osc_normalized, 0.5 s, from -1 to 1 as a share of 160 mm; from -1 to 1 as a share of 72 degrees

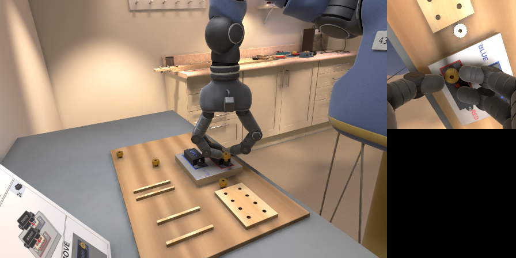R 518 -126 56, 0 0 -100, 91 -42 0, 16, tips 0 -20 158, 15 19 160, -15 18 160. Camera 749 333 319, -30 -89 -36, -94 34 -6

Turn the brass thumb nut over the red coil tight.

[0.011, 0.000, -0.009, -0.001, 0.000, 0.224, 0.89, 0.000, 0.002, -0.002, 0.000, -0.015, -0.004, 0.000, -0.053, 0.000]
